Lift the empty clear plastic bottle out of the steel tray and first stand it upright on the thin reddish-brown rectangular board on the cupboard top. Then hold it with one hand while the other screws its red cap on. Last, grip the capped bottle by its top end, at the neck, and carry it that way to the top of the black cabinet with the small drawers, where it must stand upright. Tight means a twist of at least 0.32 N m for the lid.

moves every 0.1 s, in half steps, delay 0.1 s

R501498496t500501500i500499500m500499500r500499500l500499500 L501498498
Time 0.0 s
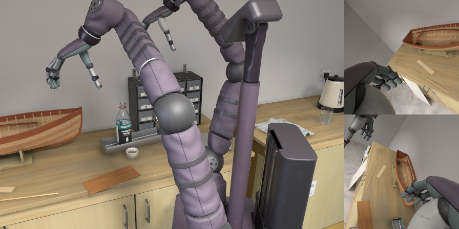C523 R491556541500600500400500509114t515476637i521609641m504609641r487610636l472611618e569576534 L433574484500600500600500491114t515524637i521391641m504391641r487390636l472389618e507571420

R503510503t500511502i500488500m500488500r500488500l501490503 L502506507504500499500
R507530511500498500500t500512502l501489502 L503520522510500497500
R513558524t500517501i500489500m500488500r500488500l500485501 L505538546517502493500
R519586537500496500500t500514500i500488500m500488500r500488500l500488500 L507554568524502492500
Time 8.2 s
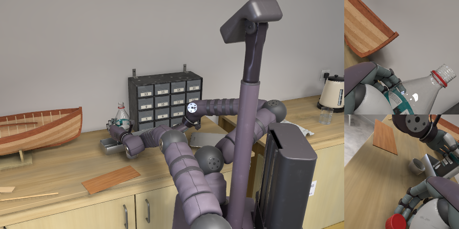C523 R514695597500600500400500490027t515520639i521563641m504562640r488557636l473560621e612621549 L445664619512501599599501487060t516495640i521420640m504420640r487419635l472419620e508628491

R501420498 L499418496t499481499r501504500
R501422498e501492492 L499420496
R501436498e499496496 L499434497
R501460498 L501460498
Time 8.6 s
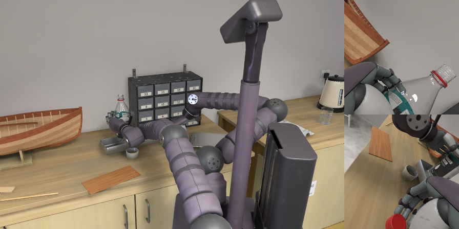C523 R514683597500600500400500490027t515520639i521563641m504562640r488557636l473560621e612619547 L445652619512500599599501488061t516495640i521420640m504420640r488420636l472420620e509621488

hold
Lt498481499i500511499m500503499
hold
hold
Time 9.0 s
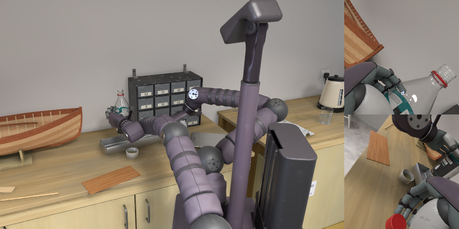C523 R514679597500600500400500490027t515520639i521563641m504562640r488557636l473560621e612619547 L445648619513501599599501487061t515496640i521420640m504420640r488420636l472420620e509620488

R492482493 L499498478t499482498i500510498r500503500
R485464488500502500500 L497498454500498500500t499483499i500509499
R479448482500504500500 L495498424500494500500e511436470
R478440479500506500500 L493500400499492502500e514424460
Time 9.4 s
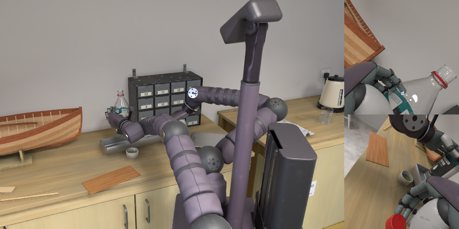C523 R512676597500600500400500491027t515520639i521563641m504562640r488557636l473560621e611617546 L445648614512501599599501488061t515496640i521420640m504420640r488420636l472420620e509614485

R476438479 L495500383499490502500e514420454
R475436480500504500500 L494500375499490502500e509422446
R473436480500504500500 L493500372499490502500e507428445
R473436480500506500500 L492500369499490502500e505434444
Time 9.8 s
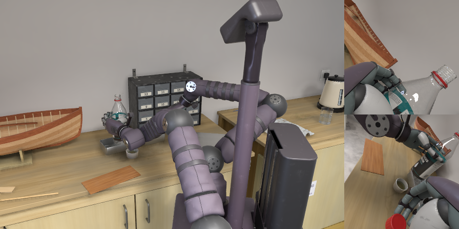C523 R508665593500600500400500493027t515520639i521563641m504562640r488557636l473560621e609612545 L444649595506501600600502494061t515496640i521420641m504420640r488420636l472420620e512600476

R474436478 L492500369499490502500e505440444
R476436479500504500500 L494502370500490500500e505446444
R476436479500504500500 L494502370500490500500e503450446
R475436480500506500500 L493502372499490502500e502454448
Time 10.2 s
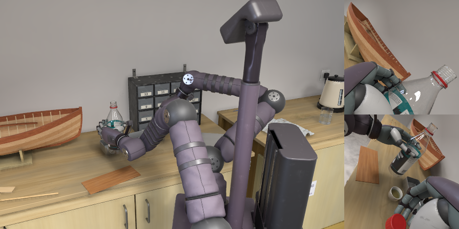C523 R503654590500600500400500496027t515520639i521563641m504562640r488557636l473560621e606608545 L442649573499502600600503501061t515496640i521420641m504420640r488420636l472420620e513590466

R475438480 L493508372501490503500e499462451
R474438478500506500500 L493520378501490503500e496474463
R474436478 L495546402500490500500
R476436479500504500500 L495568430499490502500
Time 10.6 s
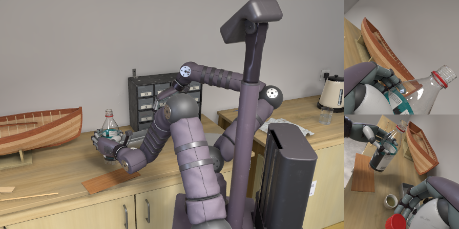C523 R499643587500600500400500500027t515520639i521563641m504562640r488557636l473560621e603603544 L441651551493502600600504507061t515496640i521420641m504420640r488420636l472420620e512585459

R476442483499504502500 L497570461
R480450484499504502500 L499558478500496500500
R487466489 L500540489
L500530494500498500500
